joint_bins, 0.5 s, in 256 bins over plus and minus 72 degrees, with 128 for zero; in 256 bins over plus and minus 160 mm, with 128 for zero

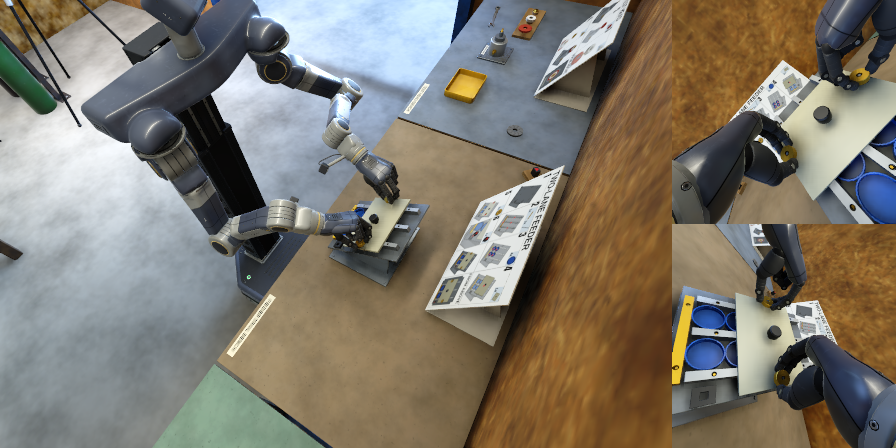R joints 15 22 -24 109 30 -72 -45, 537 -84 141, 49 0 -87, 51 81 29, 15, tips 8 32 123, 25 60 125, 7 65 125, -10 40 59, -21 40 53. L joints 47 47 -89 113 -2 -63 47, 540 85 143, 50 0 -87, -83 27 -48, 16, tips 20 -30 124, 24 -63 125, 5 -60 125, -10 -40 60, -21 -39 55. Torso joints 619. Base. Camera 811 -484 1008, -35 41 -84, 84 53 -10

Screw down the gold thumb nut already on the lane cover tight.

115 115 130 136 89 145 180 1 131 128 128 128 128 128 128 128 128 127 129 127 128 129 127 136 160 118 124 171 159 95 0 127 124 126 127 130 127 128 130 127 128 127 127 127 127 126 128 128 128 128
